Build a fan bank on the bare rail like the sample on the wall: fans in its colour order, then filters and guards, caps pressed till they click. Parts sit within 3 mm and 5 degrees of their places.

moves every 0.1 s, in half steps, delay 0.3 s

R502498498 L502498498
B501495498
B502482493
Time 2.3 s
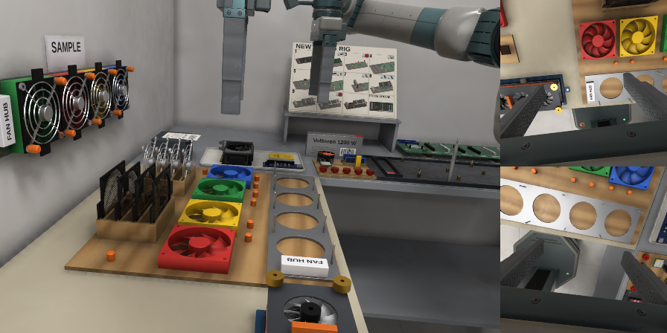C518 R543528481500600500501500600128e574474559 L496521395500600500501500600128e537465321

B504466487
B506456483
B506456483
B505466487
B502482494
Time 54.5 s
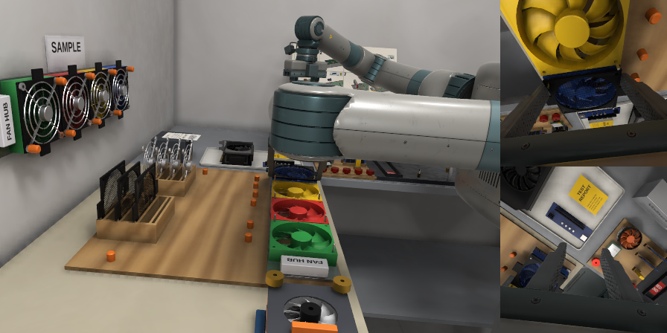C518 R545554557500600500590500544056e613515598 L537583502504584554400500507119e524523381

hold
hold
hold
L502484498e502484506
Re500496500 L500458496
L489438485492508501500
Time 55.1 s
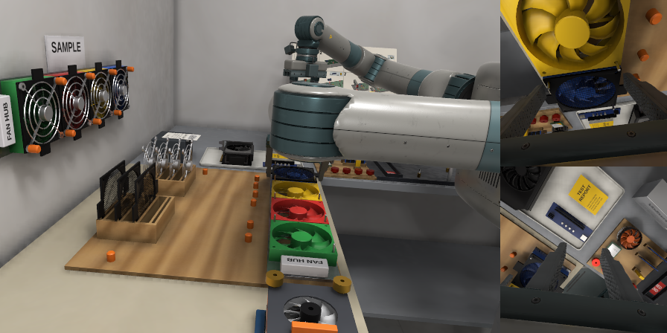C518 R545554557500600500590500544056e613515598 L537583502504584554400500507128e524523381

L473430466480518504500
L456440444467532505500
L441456427457542509500
L432464416453550510500
L427472410451552514500
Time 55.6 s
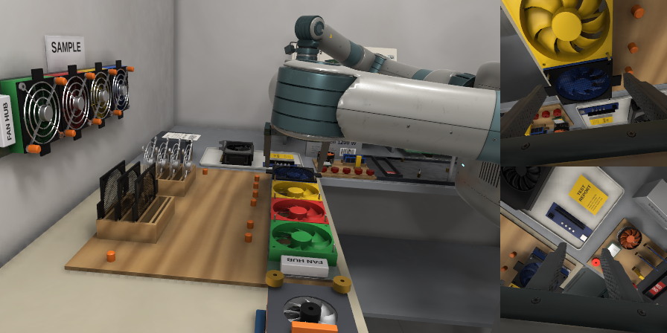C518 R545554557500600500590500544056e613514598 L533574498506588546401499514128e524513382

L423472408450554518500
L419472407450552524500
L417474407452552528500
L413474409453552530500
L411478409455552535500
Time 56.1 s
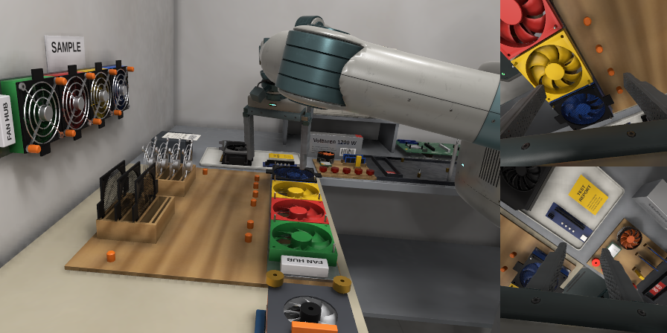C518 R545554557500600500590500544056e613514598 L518568480506599511413500549128e526503388

L409480411459554537500
L408484415461554539500
L406488416465552541500
L406492418467552544500
L406498420470552548500
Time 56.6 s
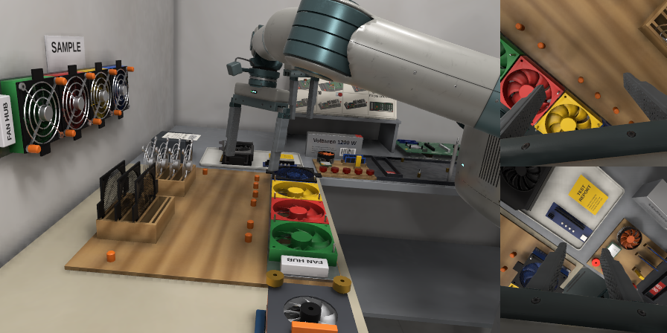C518 R545554557500600500590500544056e613514598 L502565465485598487433499574128e529494390

L406500420474552548500
L406502424478552550500
L405502426482552551500
L407502429486554553500
L411502433490552551500
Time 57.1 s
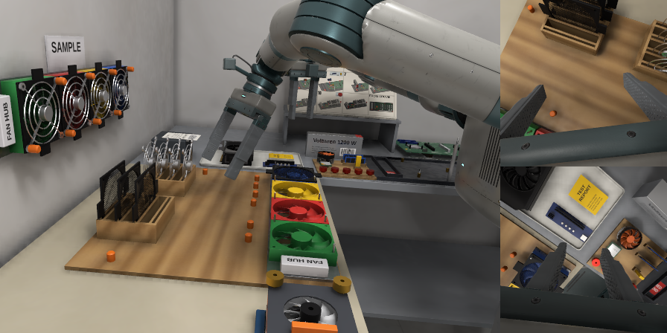C518 R545554557500600500590500544056e613514598 L483565450451585480462500593128e530489381

L417500437492550550500
L430500446495544544500
L447500458497536536500
L464498471500526526500
hold
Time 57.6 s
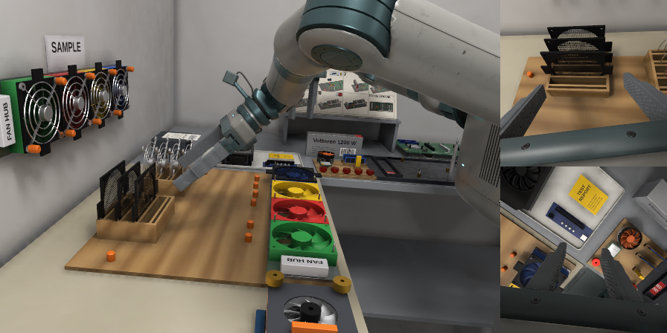C518 R545554557500600500590500544056e613514599 L466566438422562496495500600128e530491362

hold
hold
hold
hold
hold
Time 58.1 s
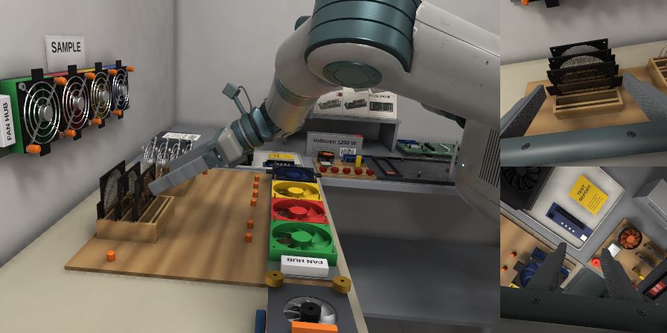C518 R545554557500600500590500544056e613515599 L461566435415553506507500600128e530493354

L484506499
L468512500
L456518501
L458518501
L470512500
L484504499
hold
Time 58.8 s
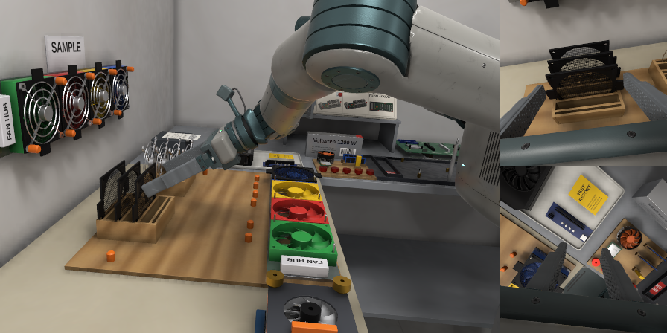C518 R545554557500600500590500544056e613515599 L457568435416553505507500600128e529496355

hold
hold
L502498498500500500460
L502498498500500500460
L502498498500500500460
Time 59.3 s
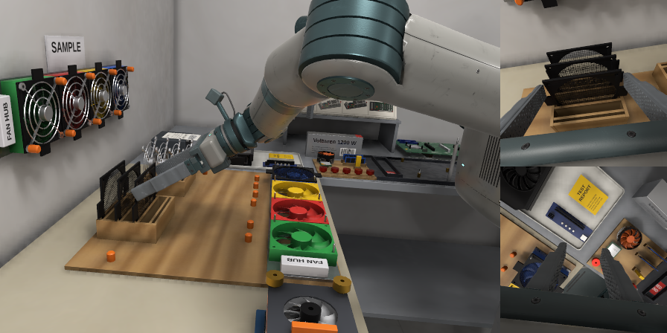C518 R545554557500600500590500544056e613514599 L453569435416553506507500600127e529497356

L502498498500500500490
L502494498500500500490
L502480498500500500490
L502462498
L502438498
L502420498
L508414501500496498500e520440502
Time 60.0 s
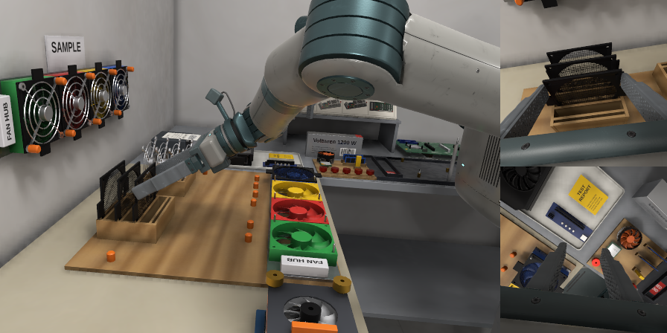C518 R545554557500600500590500544056e613515599 L453568435416553506507500600119e529496356

L516420501501492492500
L538448507502480480500
L557474512500468468500
L579498520503458458500
L590510523506452452500
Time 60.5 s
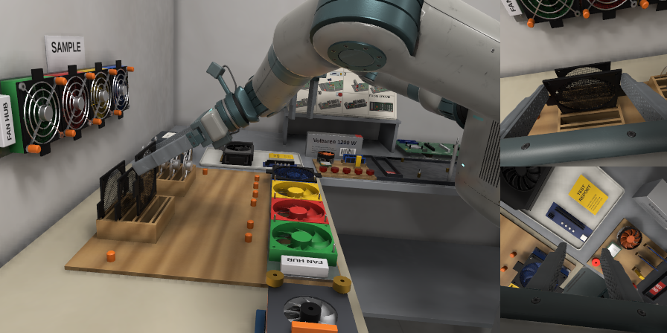C518 R545554557500600500590500544056e613515599 L455553435417556503503500600119e533485356

L600514526510450449500
L604516528512448449500
L606516530516448449500
L606516534518448449500
L605518536524448452500
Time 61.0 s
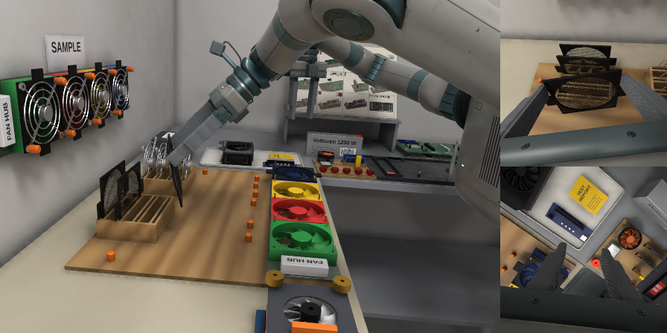C518 R545554557500600500590500544056e613515598 L469554439437576485477499597119e533481370

L605518538528448452500
L603522538532448454500
L603524540533448456500
L601526542535448459500e487536481
L601530544537448463500
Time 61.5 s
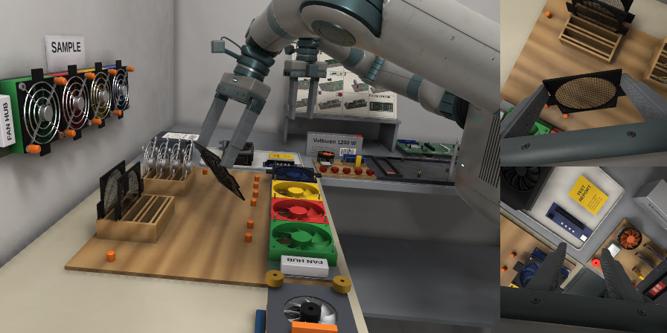C518 R545554557500600500590500544056e613515598 L489558446471594481444499583119e531485377

L599532546541448465500
L597534548545448467500
L595536547546448472500
L592536549548448474500
L590536549550448478500
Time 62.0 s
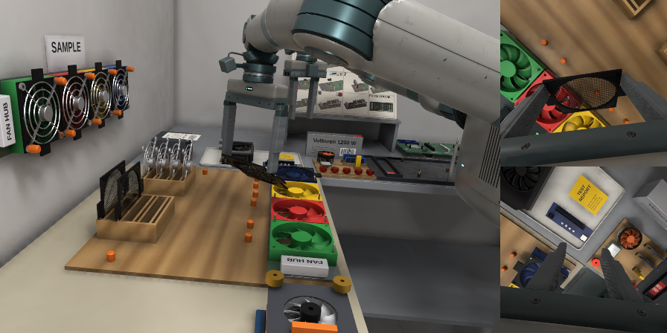C518 R545554557500600500590500544056e613515598 L508563455499600500419499559119e529492371

L588534551552448480500
L584534549551450484500
L577532544549454488500
L563536535539464491500e502546452
L546538524529474494500
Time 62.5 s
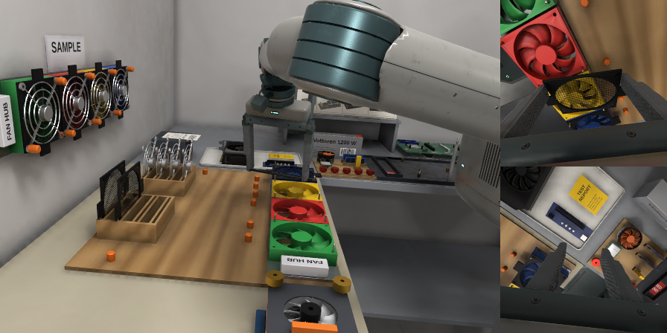C518 R545554557500600500590500544056e613515598 L524571464508594533404499528119e527503356

L529528514
hold
L506506500504498500500
hold
L502500498
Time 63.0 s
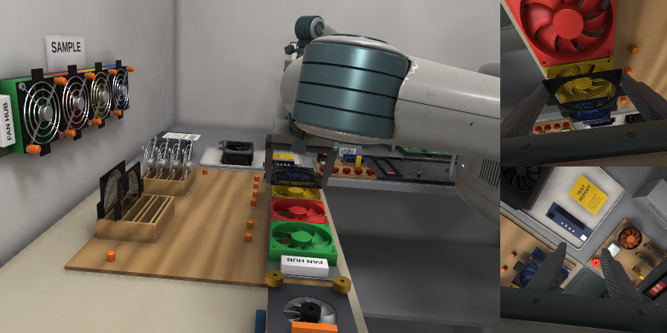C518 R545554557500600500590500544056e613515598 L534577470504585553400500507119e528510350

hold
hold
L502504500
L502510500498502500500
L502516500
L502520498
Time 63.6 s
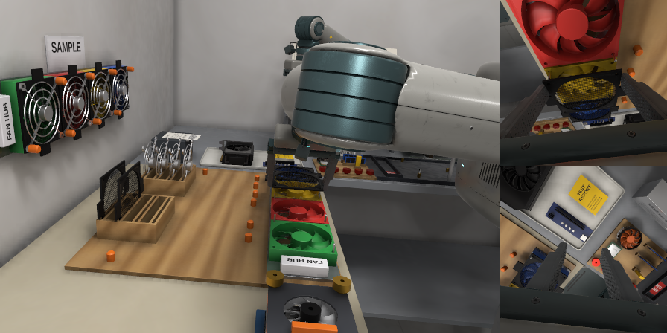C518 R545554557500600500590500544056e613515598 L535578471504584554400500506119e528510350

L502520498500500500500
L502520498
L502514498
hold
hold
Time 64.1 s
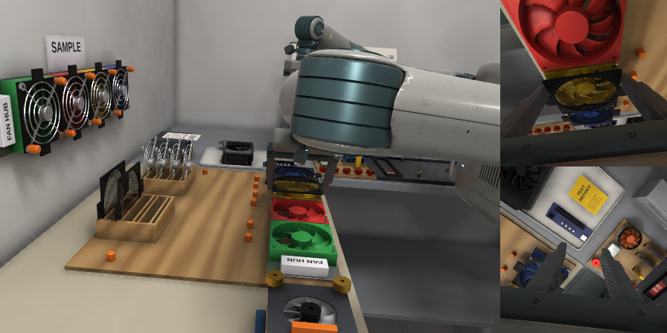C518 R545554557500600500590500544056e613515598 L535582471504585553400500507119e527512351

hold
hold
L502498498500500500510
hold
hold
hold
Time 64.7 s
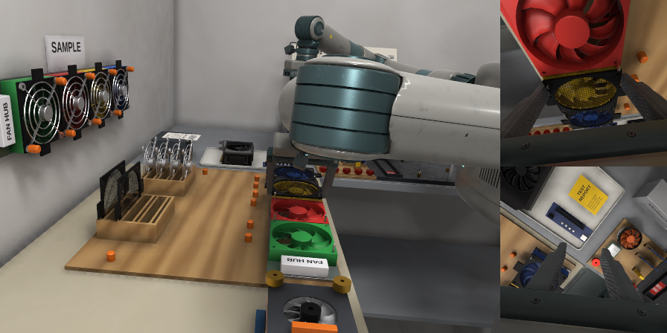C518 R545554557500600500590500544056e613515598 L535583471504584553400500507119e527513351

L500484498
L500460496
L489440489492508501500
L471432480482520505500
L450440466467532505500
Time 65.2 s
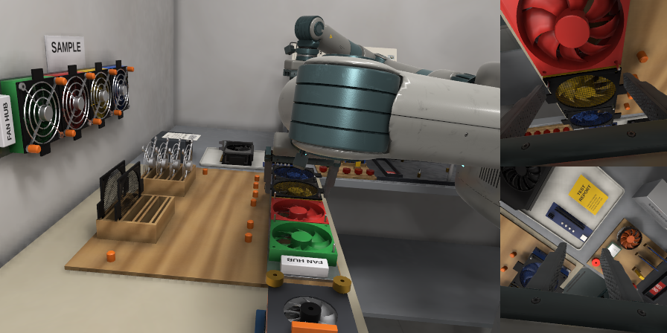C518 R545554557500600500590500544056e613515598 L535582471504585553400500507128e527512351

L433454457457542509500
L424464450453548512500
L420472448451552516500
L416472445450554520500
L414474445450554522500e505448585
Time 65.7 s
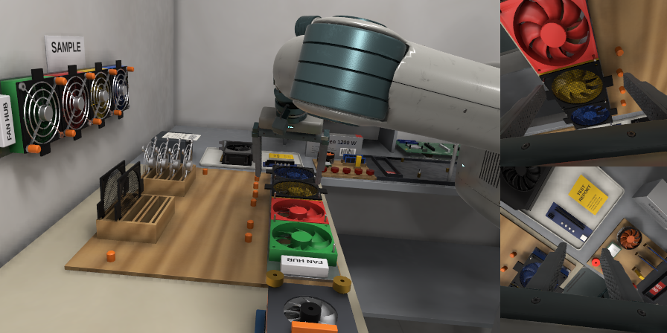C518 R545554557500600500590500544056e613515598 L525572465509593535404499526128e527502357

L410472445452552526500e508448581
L406474447453552530500e510452573
L402478446457552535500e511458561
L402482448459552539500
L400486450461554541500
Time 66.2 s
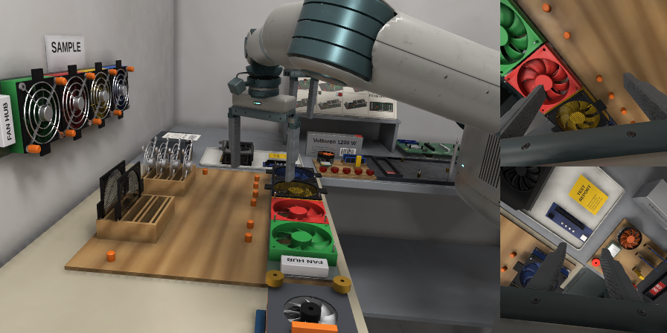C518 R545554557500600500590500544056e613515598 L508567455501600502419500558128e528493371

L397488452465552543500
L397494456466554546500
L399498458470552548500
L399500460474552550500
L399502460478552550500
